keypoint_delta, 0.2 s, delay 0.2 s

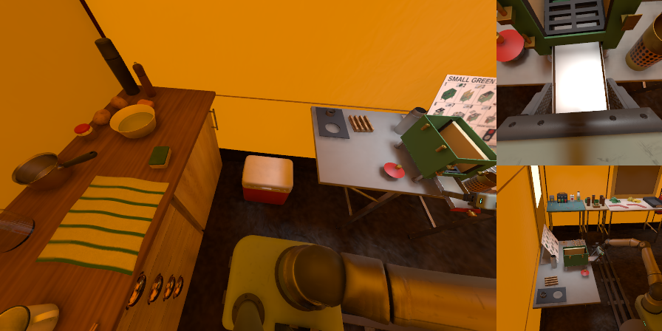R 808 593 274, 5 78 63, 100 1 -9, 87. Base. Camera 667, 0 82 57, 100 0 0

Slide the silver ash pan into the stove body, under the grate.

R504500550489501501511501499 B500500500
